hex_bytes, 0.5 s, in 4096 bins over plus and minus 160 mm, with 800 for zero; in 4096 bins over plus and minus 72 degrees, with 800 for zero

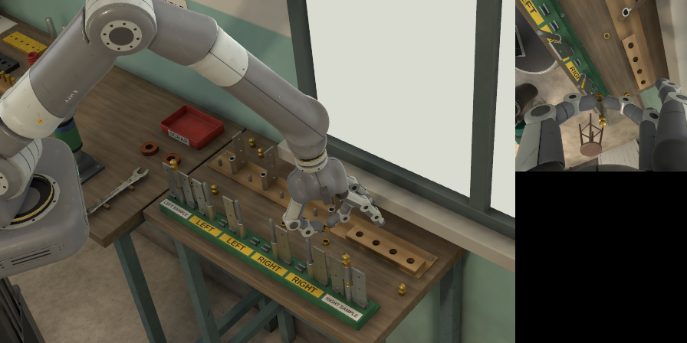R -28 1196 1190, 7 100 2, 96 -8 28, 8, tips 0 -19 158, 30 100 174, 0 12 160, -30 99 174. Camera 1365, -9 65 75, 99 14 0

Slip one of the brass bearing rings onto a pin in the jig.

87A6268647FD804775FFF8008008008007E280D8008008008007D1811
